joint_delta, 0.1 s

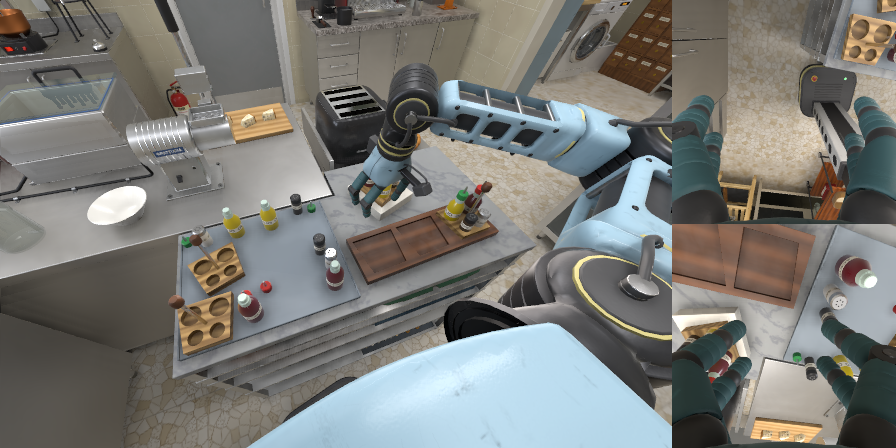R joints 85 82 -75 131 -91 92 133, 391 -293 236, 15 1 -99, -11 99 -1, 62, tips 19 -39 131, 19 39 131, -19 39 131, -19 -39 131. L joints 10 120 7 116 -56 92 -64, 357 359 356, 0 0 -100, 0 -100 0, 112, tips 19 66 131, 19 -66 131, -19 -66 131, -19 66 131. Torso joints 801. Base. Head -30 52. Camera 117 -38 614, 53 -31 -79, -50 -87 0

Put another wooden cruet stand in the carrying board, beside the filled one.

R529356462515480475512501t500500500i500500500m500500500r500500500 L501500499500500500499500 B500500500 E500500
